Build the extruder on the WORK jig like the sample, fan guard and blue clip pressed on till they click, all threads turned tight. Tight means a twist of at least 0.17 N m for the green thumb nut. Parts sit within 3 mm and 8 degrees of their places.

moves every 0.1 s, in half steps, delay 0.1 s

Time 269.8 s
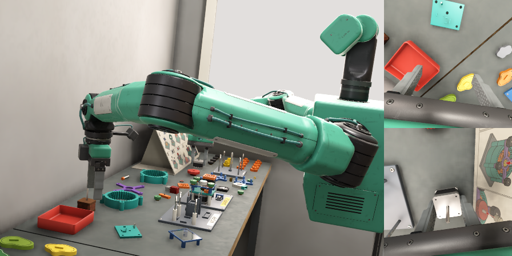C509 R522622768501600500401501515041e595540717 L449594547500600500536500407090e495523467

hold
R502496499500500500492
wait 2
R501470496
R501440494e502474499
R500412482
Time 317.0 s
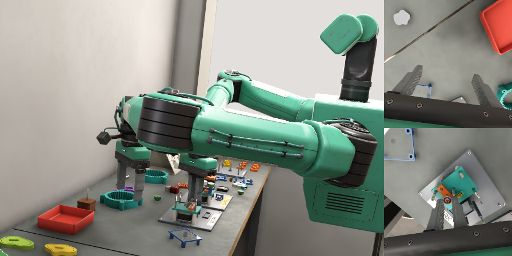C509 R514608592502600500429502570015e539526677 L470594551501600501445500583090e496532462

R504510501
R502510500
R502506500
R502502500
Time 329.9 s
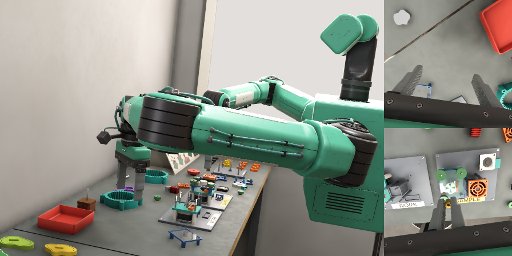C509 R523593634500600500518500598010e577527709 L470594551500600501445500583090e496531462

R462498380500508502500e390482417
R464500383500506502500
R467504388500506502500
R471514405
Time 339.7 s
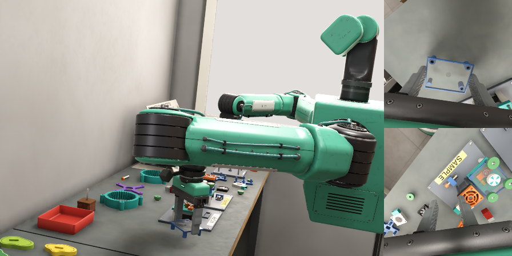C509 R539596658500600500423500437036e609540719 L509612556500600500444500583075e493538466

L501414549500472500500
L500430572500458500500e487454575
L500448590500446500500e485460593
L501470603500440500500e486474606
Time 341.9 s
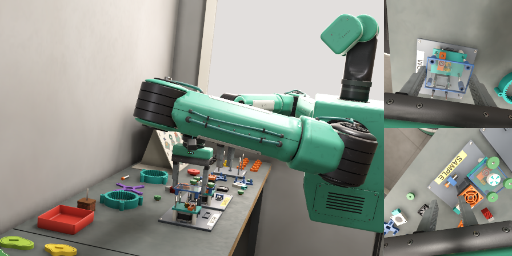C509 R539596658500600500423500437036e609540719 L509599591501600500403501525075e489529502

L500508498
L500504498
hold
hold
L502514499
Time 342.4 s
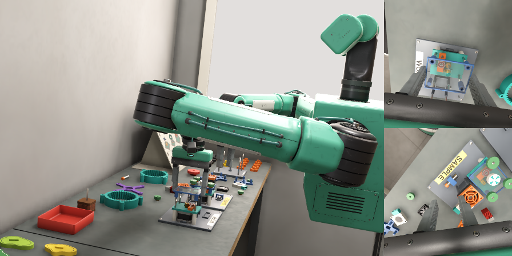C509 R539596658500600500423500437036e609540719 L509601591501600500403501525075e489530502

L502530499
L500538498
L500534498e499512506
L500536498e499514506
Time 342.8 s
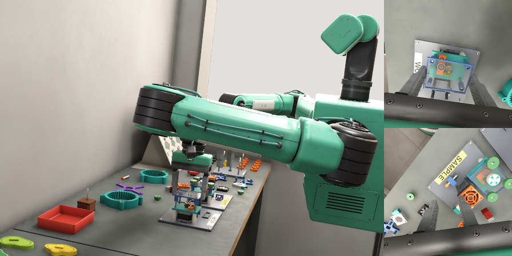C509 R539595658500600500423500437036e608540719 L509604592501600500403501524076e489532503

hold
hold
hold
hold
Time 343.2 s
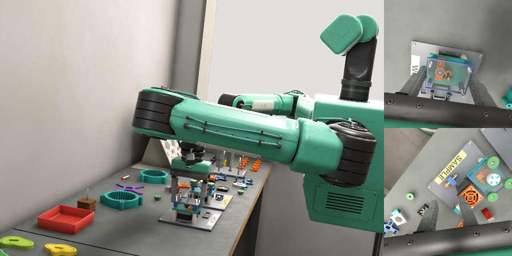C509 R539596658500600500423500437036e608540719 L509609592501600500403501524075e489534504

hold
hold
hold
R489478493500496500500 L500498498502500500510
R470460487500492500500 L500494498502500500505
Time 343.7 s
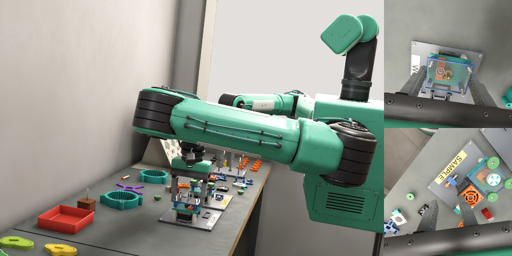C509 R539595658501600500423500437036e609540719 L509609592501600500403501524075e489534504

R435460472500482500500 L501472496
R406472462502474500500e393476475 L499448494
R391488456502468500500e381478464 L489426485
R387500455500468500500e383488456 L476414472
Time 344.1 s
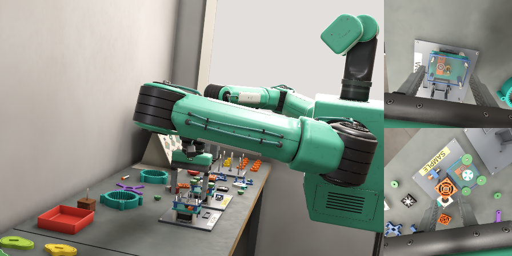C509 R523588653501600500433500426036e594536716 L509602591501600500403500525080e489531502

R391512456500468500500e394498455 L458420451
R397520458500470502500e401506450 L443436435
R404532461501474502500e413510451 L431456424
R417544468501476502500 L424472419
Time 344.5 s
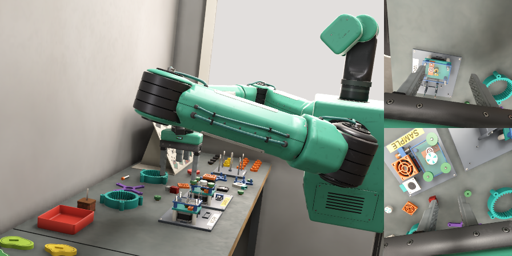C509 R500592644501600500452500412036e571535707 L498586580501600501403500525080e491523490

R434560474500480502500 L421484414498500501500
R451570480500486502500 L420492412e516510422
R470572489500492502500 L421502414e516514430
R485566494 L428514422e516516440
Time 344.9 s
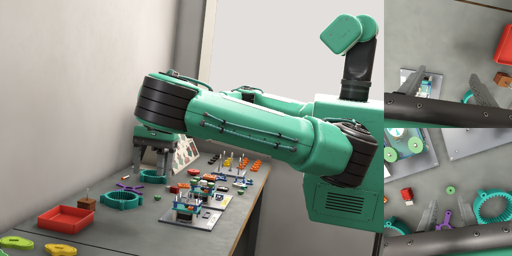C509 R487605639501600500463501407036e558539699 L481584562500600500403500525080e494524472

R496550499 L448532443
R500532500 L467546464
R502514500 L486542482
L497526493
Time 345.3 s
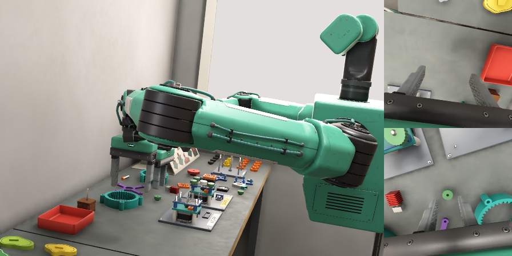C509 R485615639501600500464500407036e556545697 L471591551501600500403501525080e496529462

L502512499
hold
L502498500
hold
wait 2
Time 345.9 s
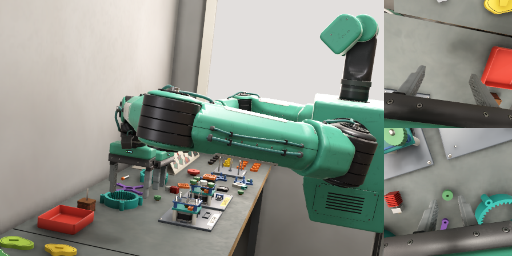C509 R485615639501600500464500407036e556545697 L470594551500600500403500525080e496531462

R502498500 L502498500
L503498503
hold
R502498500
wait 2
R502516499
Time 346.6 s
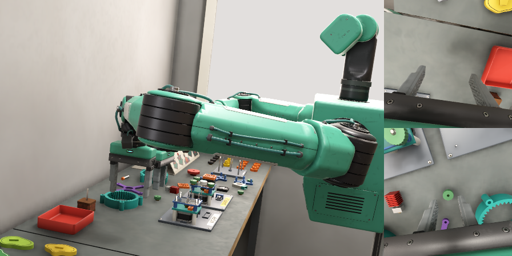C509 R485615639501600500464500407036e556545697 L470594551500600500403500525080e496530462

R502536499
R502544500
R502536500
R502522500
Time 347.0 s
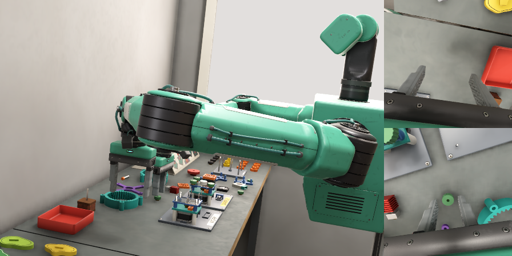C509 R486621639501600500464500407036e555548697 L470594551500600500403500525080e496531462

L502498499
hold
R502496499500498500481
hold
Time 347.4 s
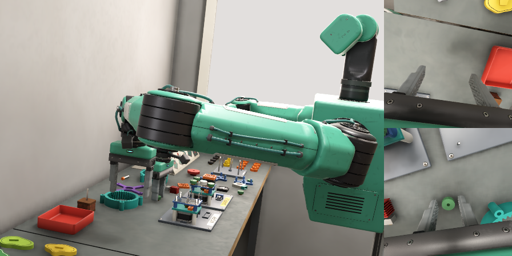C509 R486624639501600500464500407036e555549697 L470594551500600500403500525080e496530462

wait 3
R502498500500500500496
hold
hold
R502472499
R505442497
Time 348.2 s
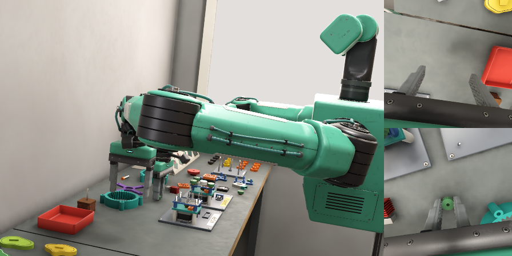C509 R486624639501600500465500406021e555549697 L470594551500600500403500525080e496531462

R509416490502494500500
R516406475500488500500
R527408453500476500500e492458492
R540420433500466500500e487458487
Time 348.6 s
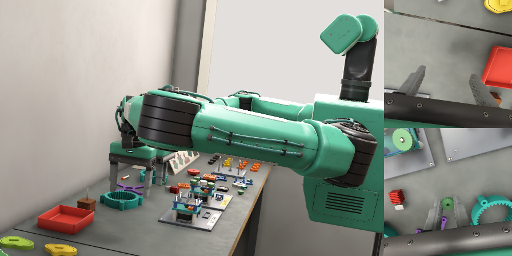C509 R487609637500600500469500405021e556543697 L470594551500600500403500525080e496530462

R550438417500456500500
R557454406500450498500
R561470397500446498500
R562482393500444500500
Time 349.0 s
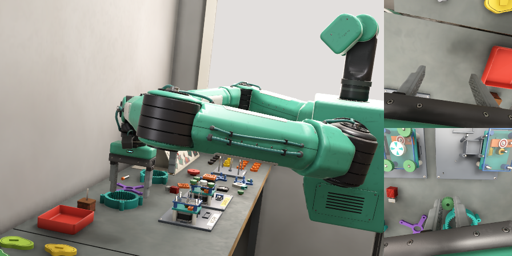C509 R496595620500600500499500400021e552535693 L471594551500600500403500525080e496530462

R564494392500444500500
R564500392499444498500e449496439
R557512406499450498500
R543522428498462500500
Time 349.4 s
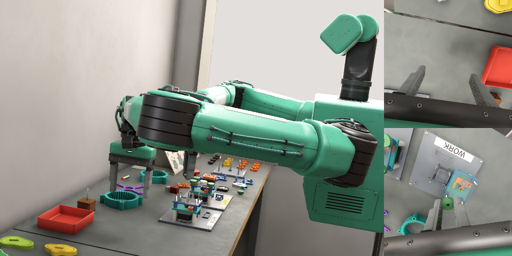C509 R509593597500600501540500408021e542534682 L470594551500600500403500525080e496531462

R529528455498476500500
R516528477500488500500
R506524491
R502516499
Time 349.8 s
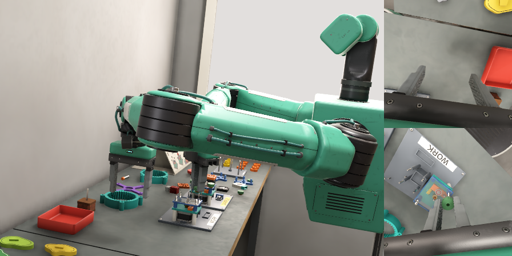C509 R515598586501600500558500418021e536536675 L470594551500600500403500525080e496531462

R501510502
R501506502
R502502500
hold
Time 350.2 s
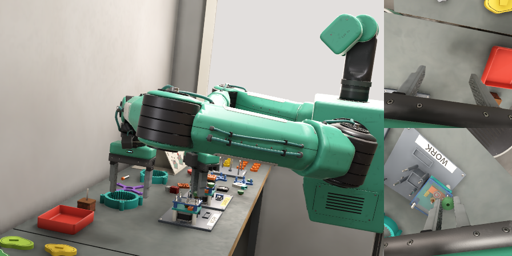C509 R515601585501600500558500418021e535538674 L470594551500600500403500525080e496531462

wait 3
R502500500
R502504500
R502508500
R502510500
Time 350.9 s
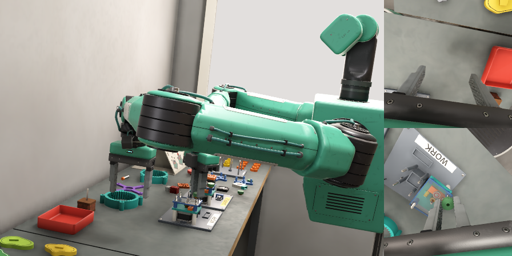C509 R515602585501600501558500418021e535538674 L470594551500600500403500525080e496531462

R502510500
R502510500
R502510500
R502510500
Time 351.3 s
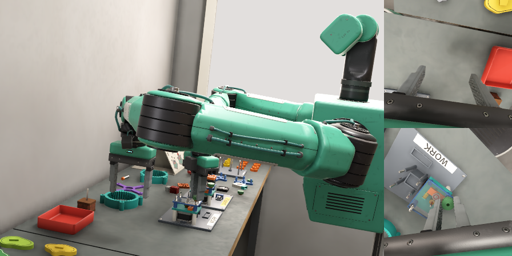C509 R515604585501600501558500418021e535540674 L470594551500600500403500525080e496531462

R502508499
hold
R504500501
hold
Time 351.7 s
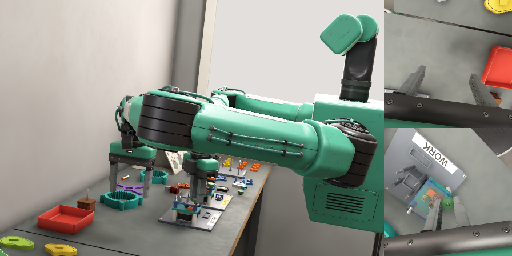C509 R515606585501600501558500418021e535541674 L470594551500600500403500525080e496531462

hold
R504500501500548500500
R504500501500596500500
R504500501500616500500e500500500
R504500501500620500500
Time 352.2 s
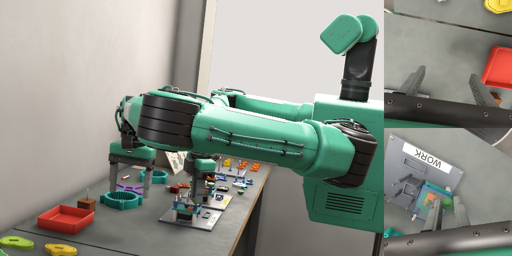C509 R515606585501600500528500404021e535541674 L470594551500600500403500525080e496531462

R504500501500620500500
R504500501500618500500
R504500501500618500500e501500502
R504500501500620500500 Le500502502
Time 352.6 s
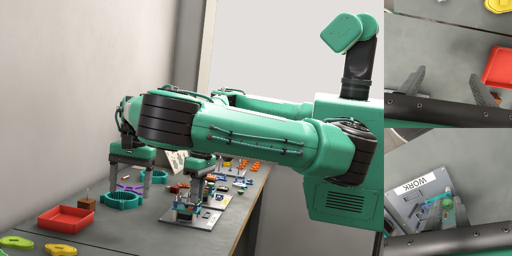C509 R515606585501600500444501417021e535542674 L470594551500600500403500525080e496530462

R504500501500620500500
R504500501500620500500
R504500501500620500500
R504500501500620500500
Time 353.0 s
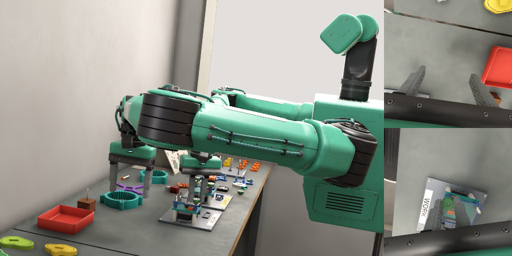C509 R515606585501600500400501490021e535541674 L470594551500600500403500525080e496530462

R504500501500620500500
R504500501500618500500
R504500501500618498500
R504500501500618498500e500500500
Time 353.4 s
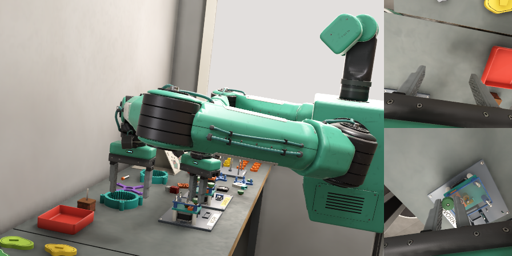C509 R515606585500600500429500571021e535542675 L470594551500600500403500525080e496530462

R504500501500618500500
R504500501500618500500
R504500501500620500500
R504500501500620498500
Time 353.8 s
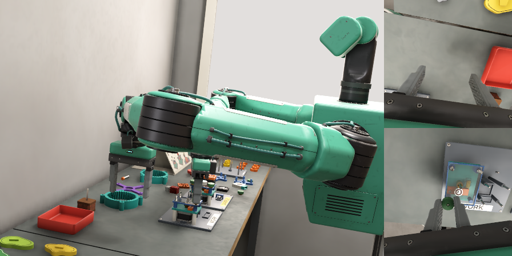C509 R515606585500600500508500600021e535542675 L470594551500600500403500525080e496531462

R504500501500618498500
R504500501500618500500
R504500501500618500500e500500500
R504500501500612500510
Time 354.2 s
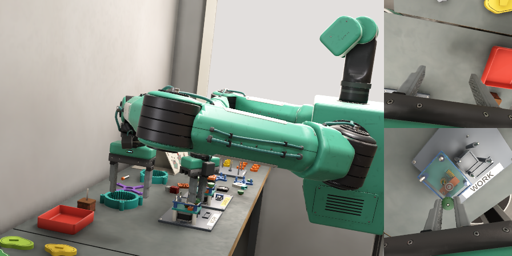C509 R515606585500600500582500557021e535543675 L470594551500600500403500525080e496531462

R504500501500570500507
R502500500500526500500
hold
R502498500500492500500
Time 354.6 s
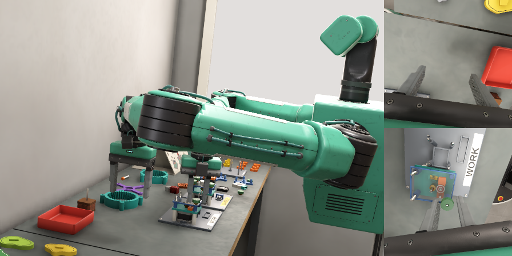C509 R515607585500600500600500508031e535543675 L470594551500600500403500525080e496531462

R502498500500450500500
R502498500500406500500
R502498500500384500500
R502498500500378500500e500494500
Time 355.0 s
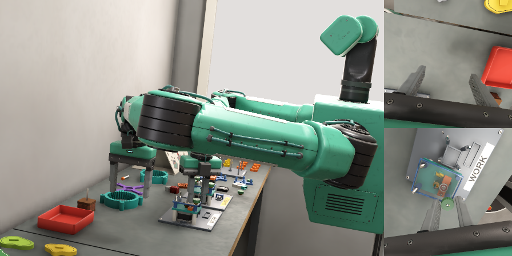C509 R515607585501600500591499541028e535543675 L470594551500600500403500525080e496531462

R502498500500378500500
R502498499500380500500
R502498499500380500500
R502498500500378500500e499498498
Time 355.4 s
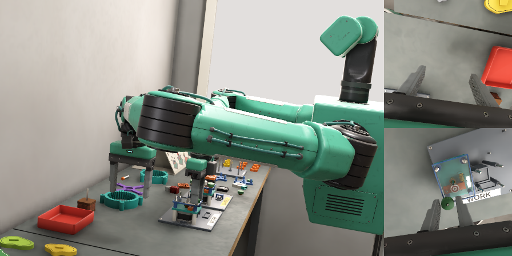C509 R515606585501600500525499597028e535542674 L470594551500600500403500525080e496531462

R502498500498378500500
R504500501498378500500
R503502503500378500500
R502498500500380502500
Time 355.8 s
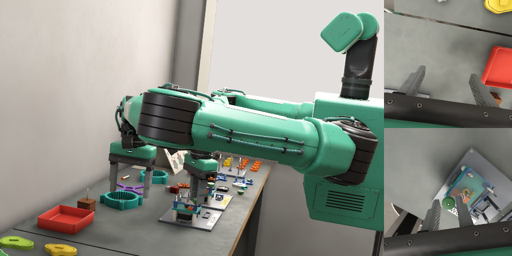C509 R516607585501600500439501580028e535542674 L471594551500600500403500525080e496530462

R502498500500380502500e501494502
R502498500500380500500
R502496500500378500500
R500496500500378500500
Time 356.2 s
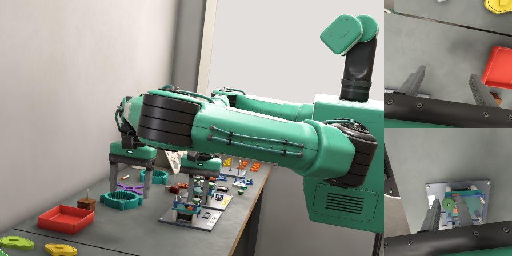C509 R516607585500600500400500503028e535541674 L470594551500600500403500525080e496530462

R502500500500380500500e500500500
R502500500500378500500
R502498500500380500500
R502498500500380500500
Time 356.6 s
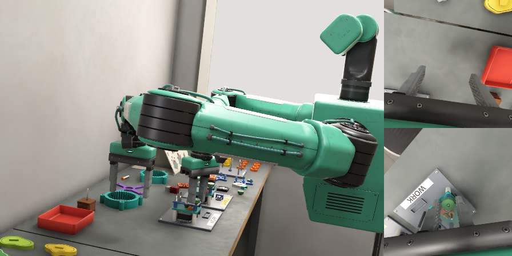C509 R515606585500600500436500424028e535541674 L470594551500600500403500525080e496530462

R502500500500378500500e500496500
R502500500500378500500
R502498500500380500500
R502498500500380500500
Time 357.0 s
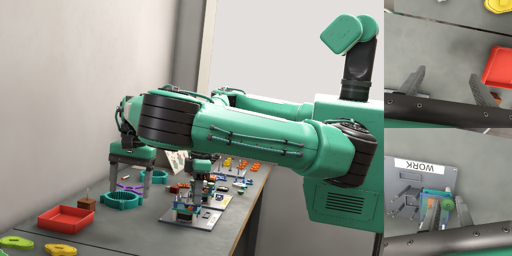C509 R515607585500600500519500402028e535541674 L470594551500600500403500525080e496530462

R504498501500380500500
R504498501500388500489
R502498500500428500500e500496500
R504498499500472500500
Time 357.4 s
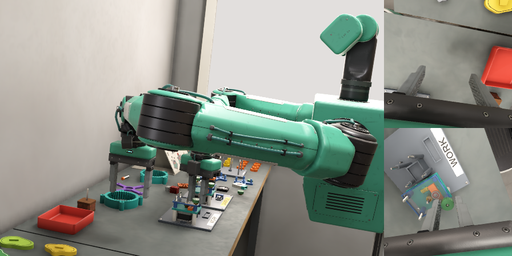C509 R515606585501600500587499451021e535541675 L470594551500600500403500525080e496530462

hold
hold
hold
R504500499500550500500
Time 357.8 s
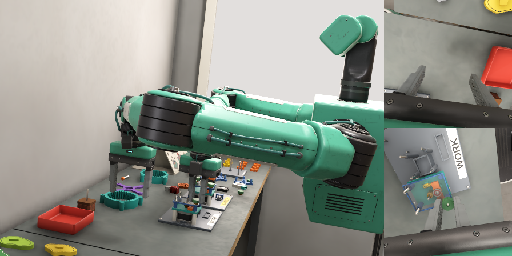C509 R515606585501600500593499462021e535541674 L470594551500600500403500525080e496530462

R504500499500600500500
R502500499500622500500
R502498499500624500500
R502498500500622500500e500498500
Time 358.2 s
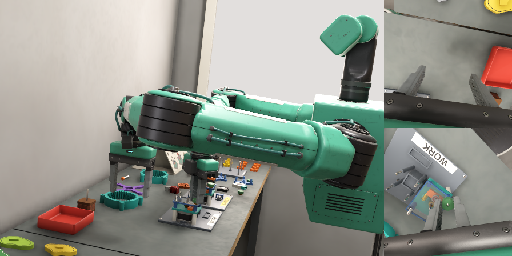C509 R515606585501600500548500412021e535541674 L470594551500600500403500525080e496530462

R502498500500620500500
R502498500500620500500
R502498500500622500500
R502498500500622500500
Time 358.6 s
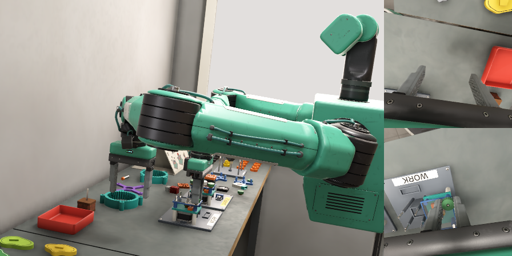C509 R515606585501600500461500408021e535541674 L470594551500600500403500525080e496530462

R502498500500622500500e500500500
R504498501500620500500
R504498501500622500500
R504498501500620500500
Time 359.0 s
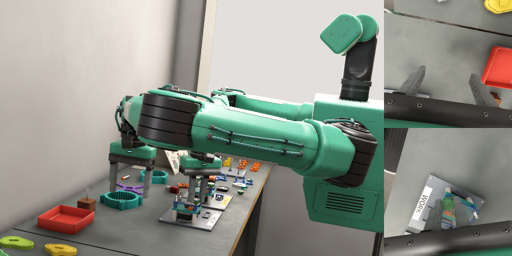C509 R515606585500600500404500473021e535541674 L470594551500600500403500525080e496530462

R504498501500620500500e500500500
R504498501500622500500
R504498501500622500500
R504498501500620498500
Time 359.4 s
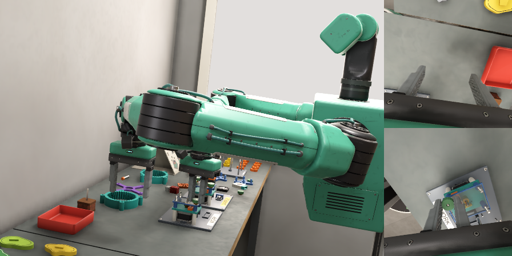C509 R515606585500600500419500558021e535542674 L470594551500600500403500525080e496530462

R504498501500620498500e500500500
R506498501500620500500
R506498501500622500500
R506498501500622500500
